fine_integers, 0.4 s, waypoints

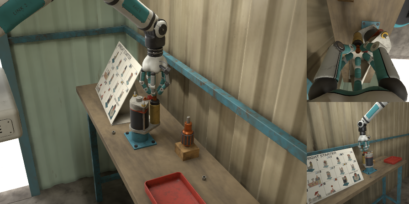R 691 198 217, 0 0 -100, -57 82 0, 27, tips 0 -22 146, 21 -7 146, 12 17 147, -13 17 147, -20 -7 146. Camera 132 -825 757, 42 78 -45, 88 -47 0
69094,19836,21704,9335,-29973,-18,2683,0,-2157,14614,2106,-691,14605,1237,1713,14670,-1258,1748,14653,-2019,-699,14644

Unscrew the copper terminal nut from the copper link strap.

69047,19857,21623,-3979,-31167,19,2702,0,-2166,14614,2058,-675,14586,1211,1803,14639,-1248,1735,14632,-2035,-697,14641
